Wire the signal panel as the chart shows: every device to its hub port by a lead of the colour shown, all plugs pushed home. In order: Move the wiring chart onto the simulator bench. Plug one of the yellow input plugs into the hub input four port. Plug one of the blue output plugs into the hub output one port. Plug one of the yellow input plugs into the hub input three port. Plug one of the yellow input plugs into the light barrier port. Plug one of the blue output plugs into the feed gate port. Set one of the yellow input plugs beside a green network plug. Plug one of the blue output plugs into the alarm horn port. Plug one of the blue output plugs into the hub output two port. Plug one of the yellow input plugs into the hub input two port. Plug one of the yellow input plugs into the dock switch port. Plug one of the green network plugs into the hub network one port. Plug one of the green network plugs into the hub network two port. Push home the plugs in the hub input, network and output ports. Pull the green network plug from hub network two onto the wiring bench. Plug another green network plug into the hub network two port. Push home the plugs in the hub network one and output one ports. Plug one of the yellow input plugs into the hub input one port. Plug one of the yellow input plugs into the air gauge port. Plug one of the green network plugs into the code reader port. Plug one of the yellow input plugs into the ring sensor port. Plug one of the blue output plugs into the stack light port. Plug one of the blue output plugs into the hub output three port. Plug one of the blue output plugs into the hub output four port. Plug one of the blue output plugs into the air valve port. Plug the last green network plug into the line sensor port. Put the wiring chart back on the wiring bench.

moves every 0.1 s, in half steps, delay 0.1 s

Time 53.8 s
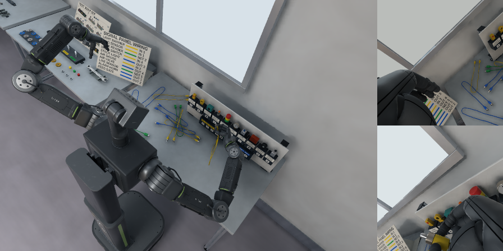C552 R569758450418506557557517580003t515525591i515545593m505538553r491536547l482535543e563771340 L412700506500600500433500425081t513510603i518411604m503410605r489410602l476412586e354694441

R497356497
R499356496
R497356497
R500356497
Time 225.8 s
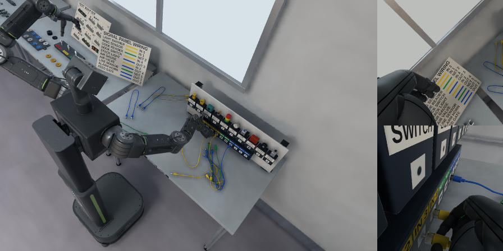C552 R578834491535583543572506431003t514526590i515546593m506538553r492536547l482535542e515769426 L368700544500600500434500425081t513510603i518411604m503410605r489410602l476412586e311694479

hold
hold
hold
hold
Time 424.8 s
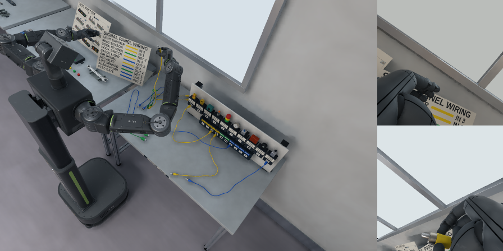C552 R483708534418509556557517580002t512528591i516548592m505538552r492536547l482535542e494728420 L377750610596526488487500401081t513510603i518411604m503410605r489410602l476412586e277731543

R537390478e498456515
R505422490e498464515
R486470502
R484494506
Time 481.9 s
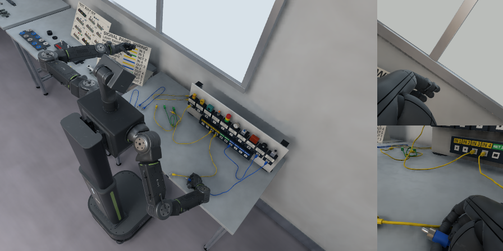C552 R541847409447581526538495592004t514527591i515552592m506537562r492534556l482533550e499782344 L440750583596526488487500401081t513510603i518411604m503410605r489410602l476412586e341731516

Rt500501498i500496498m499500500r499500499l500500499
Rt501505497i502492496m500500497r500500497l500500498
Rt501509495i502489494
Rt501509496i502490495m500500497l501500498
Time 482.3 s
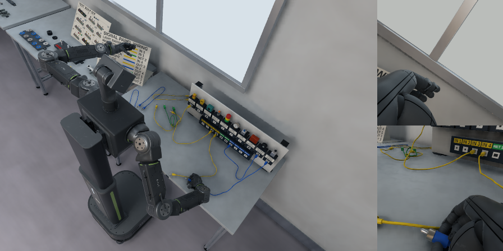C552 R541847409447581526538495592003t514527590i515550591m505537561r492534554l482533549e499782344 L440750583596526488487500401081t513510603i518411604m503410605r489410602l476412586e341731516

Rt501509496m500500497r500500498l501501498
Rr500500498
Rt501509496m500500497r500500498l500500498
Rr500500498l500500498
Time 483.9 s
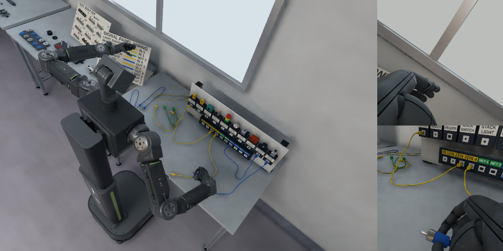C552 R550831414448581527544499590002t514528590i515549591m505538553r492535547l482535543e505777342 L440750583596526488487500401081t513510603i518411604m503410605r489410602l476412586e341731516

R534438523484548512500
R534440523484548512500
R534442523485548513500
R536444522485548513500
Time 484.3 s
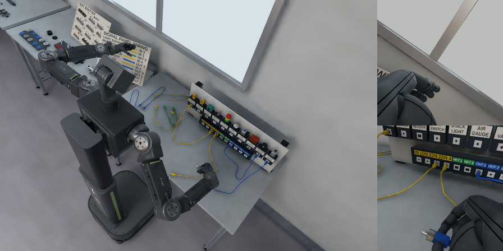C552 R556822418451581532565510576002t514528590i515549591m505538553r492535547l482535543e508771339 L440750583596526488487500401081t513510603i518411604m503410605r489410602l476412586e341731516

R540448521488548513500
R541454519488550516500
R547464517488550516500
R553472517489550518500e545470511
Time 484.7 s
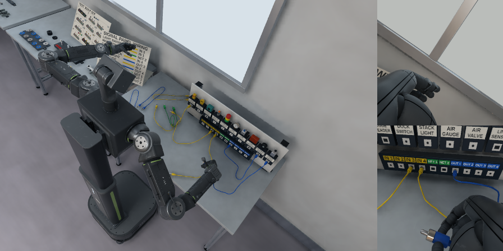C552 R562815422453580538580520556002t514528590i515549591m505538553r492535547l482535543e512765338 L440750583596526488487500401081t513510603i518411604m503410605r489410602l476412586e341731516

R559484515489550518500e549472515
R561492515492548518500e553472520
R561502518492548518500e554476524
R561508520493548519500e556476530
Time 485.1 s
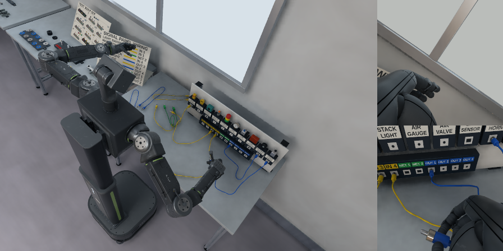C552 R571812424456578545589531533002t514528590i515549591m505538553r492535547l482535543e519761340 L440750583596526488487500401081t513510603i518411604m503410605r489410602l476412586e341731516

R557514524493550519500
R554520527496550520500
R549526531496550520500
R548530532499550520500
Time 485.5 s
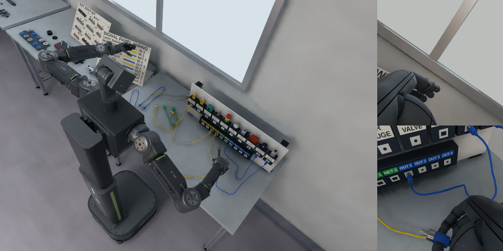C552 R580815429460575553590542509002t514528590i515549591m505538553r492535547l482535543e528757344 L440750583596526488487500401081t513510603i518411604m503410605r489410602l476412586e341731516

R546530534499550520500
R548530535500550518500
R545532538502548520500
R543532539503548519500
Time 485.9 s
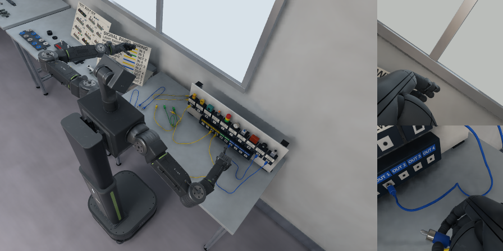C552 R587819434467571563584552486002t513528590i515549591m505538553r492535547l482535543e534759351 L440750583596526488487500401081t513510603i518411604m503410605r489410602l476412586e341731516

R542534541505548520500
R542534541506548519500
R542534541507548520500
R542534541509550519500
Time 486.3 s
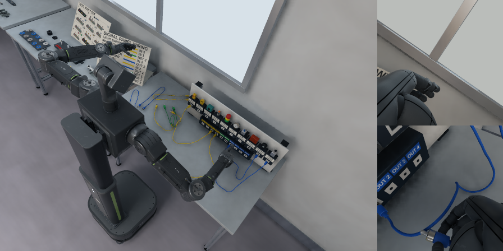C552 R594824440477566571572561467002t513528590i515549591m505538553r492535547l482535543e536769360 L440750583596526488487500401081t513510603i518411604m503410605r489410602l476412586e340731516

R542532541510550518500
R540532542509548516500
R540530542508536512500
R540528545
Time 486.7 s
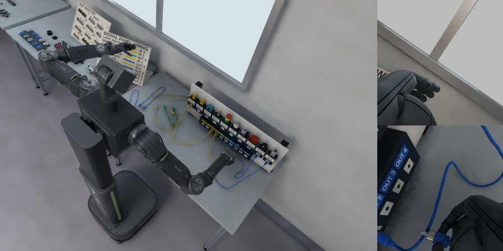C552 R602829447490561579556569454002t513528590i515549591m505538553r492535547l482535543e537777371 L440750583596526488487500401081t513510603i518411604m503410605r489410602l476412586e340731516

R541526546
R541524546
R537520542
R528516534
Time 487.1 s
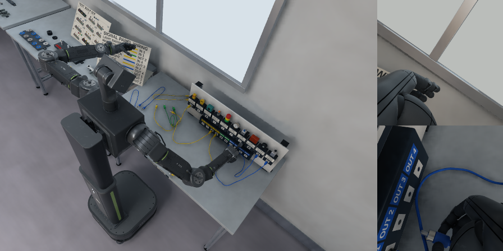C552 R608833454493559580551571452002t513528590i515549591m505538553r492535547l482535543e539780383 L440750583596526488487500401081t513510603i518411604m503410605r489410602l476412586e340731516

R517510522
hold
hold
hold
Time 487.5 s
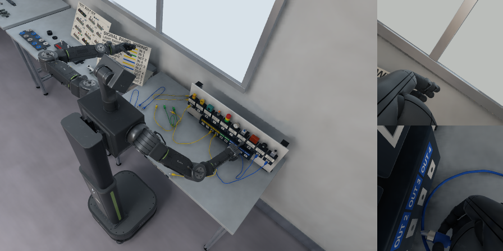C552 R611835458493559580551571452002t513528590i515549591m505538553r492535547l482535543e540780390 L440750583596526488487500401081t513510603i518411604m503410605r489410602l476412586e340731516

hold
hold
hold
hold
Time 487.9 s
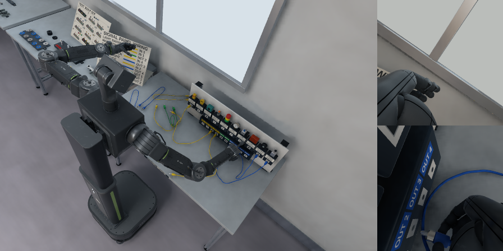C552 R611835458494559580551571452002t513528590i515549591m505538553r492535547l482535543e540780391 L440750583596526488487500401081t513510603i518411604m503410605r489410602l476412586e340731516

hold
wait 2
R504496502
R507496505499502501500
R509496508
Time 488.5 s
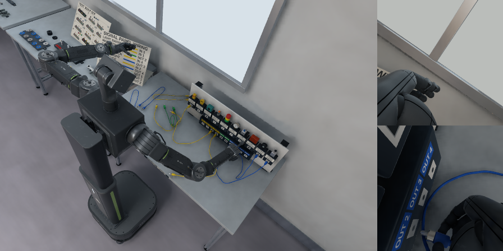C552 R612835458494559580551571452002t513528590i515549591m505538553r492535547l482535543e540780391 L440750583596526488487500401081t513510603i518411604m503410605r489410602l476412586e340731516

R511498509
R511498509
R508498509
hold
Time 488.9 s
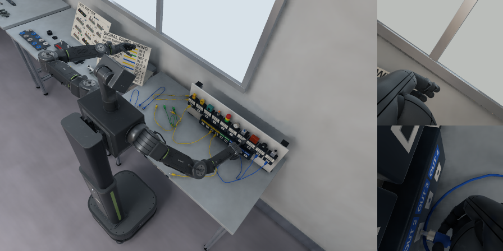C552 R613835459494560580551571451002t513528590i515549591m505538553r492535547l482535543e541779394 L440750583596526488487500401081t513510603i518411604m503410605r489410602l476412586e340731516

R503498503
hold
hold
hold
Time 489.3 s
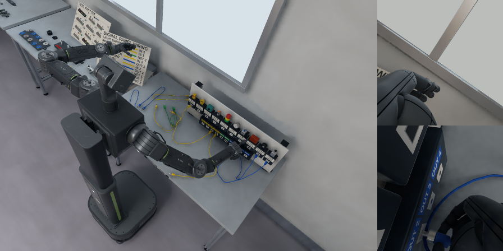C552 R614835460494560580551571451002t513528590i515549591m505538553r492535547l482535543e541779395 L440750583596526488487500401081t513510603i518411604m503410605r489410602l476412586e340731516

R500494500
R500488500
R501484499
R501482499
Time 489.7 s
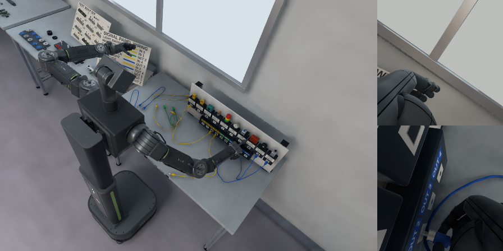C552 R614834460494560580551571451002t513528590i515549591m505538553r492535547l482535543e542779395 L440750583596526488487500401081t513510603i518411604m503410605r489410602l476412586e340731516

hold
hold
hold
hold
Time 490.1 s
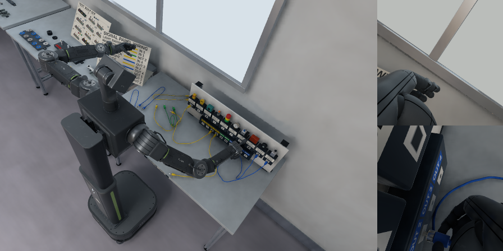C552 R614833460494560580550571451002t513529590i515549592m505538553r492535547l482535543e542779394 L440750583596526488487500401081t513510603i518411604m503410605r489410602l476412586e340731516

R500492506500502500500t503512494i503487493r500501500
R501492507499506501500t503514492i503485491
R502492511
R505492512
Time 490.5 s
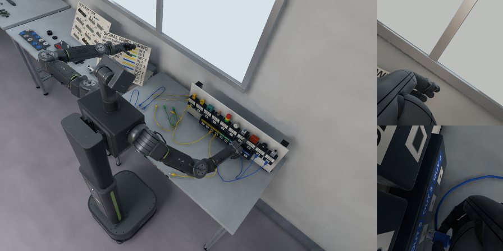C552 R614833460495561579549571449002t514529590i515550592m505538553r492536547l482535543e542779395 L440750583596526488487500401081t513510603i518411604m503410605r489410602l476412586e340731516

R506492513i503484491
R508492515
R509492516
R510492518
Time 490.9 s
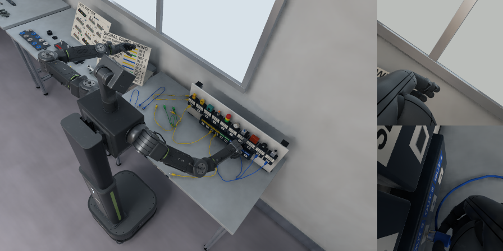C552 R614833460495561579548571448001t513530590i515550592m505538553r492536547l482535543e542778396 L440750583596526488487500401081t513510603i518411604m503410605r489410602l476412586e340731516

R509492516
hold
hold
hold
